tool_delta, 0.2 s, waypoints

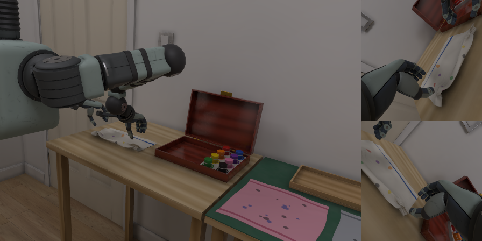R -148 397 1060, 12 97 23, 40 -26 88, 36, tips 13 15 105, 17 63 105, 3 64 106, -10 64 102. L -316 398 1176, 23 96 15, -79 28 -55, 36, tips 13 -15 104, 18 -64 105, 3 -64 105, -10 -64 102. Base. Camera 470, 2 30 95, 100 -8 0

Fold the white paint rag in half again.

R483517485511504472501t500500500i500500500m500500500r500500500 L470485482485503525499t500500500i500499500m500500500r500501500 B500500500
